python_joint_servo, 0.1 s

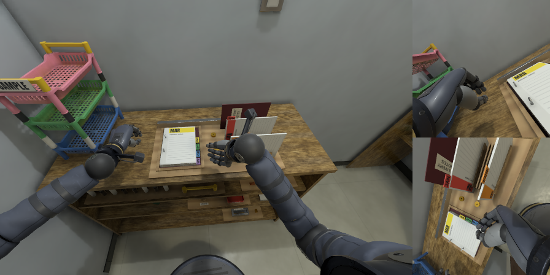R joints 16 16 -27 128 15 -98 148, 500 -75 138, 58 71 -41, 16 -59 -79, 2, tips 16 41 122, 21 57 124, 4 58 124, -13 60 122, -28 62 110. L joints 31 50 -52 110 -7 -42 74, 609 202 106, 55 -15 -82, -83 5 -56, 8, tips 15 -35 124, 21 -58 126, 4 -58 125, -12 -59 122, -28 -61 109. Torso joints 703. Base. Head -8 48. Camera 128 -10 612, 66 -9 -75, -13 -99 0
right.servo_j([0.286, 0.277, -0.480, 2.227, 0.266, -1.702, 2.577])
right.gripper.move(0.002)
right.move_thumb(0.016, 0.041, 0.122)
right.move_index(0.021, 0.057, 0.124)
right.move_middle(0.004, 0.058, 0.124)
right.move_ring(-0.013, 0.060, 0.122)
right.move_little(-0.028, 0.062, 0.110)
left.servo_j([0.539, 0.874, -0.903, 1.922, -0.128, -0.736, 1.290])
left.gripper.move(0.008)
left.move_thumb(0.015, -0.035, 0.124)
left.move_index(0.021, -0.058, 0.126)
left.move_middle(0.004, -0.058, 0.125)
left.move_ring(-0.012, -0.059, 0.122)
left.move_little(-0.028, -0.061, 0.109)
torso.move(0.703)
base.move(0.000, 0.000, 0.000)
head.move(-0.133, 0.845)

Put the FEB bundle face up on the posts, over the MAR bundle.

right.servo_j([0.329, 0.400, -0.408, 2.275, 0.440, -1.614, 2.384])
right.gripper.move(0.000)
right.move_thumb(0.017, 0.048, 0.119)
right.move_index(0.021, 0.053, 0.122)
right.move_middle(0.004, 0.056, 0.123)
left.move_index(0.021, -0.057, 0.125)
left.move_ring(-0.012, -0.060, 0.122)
head.move(-0.132, 0.842)
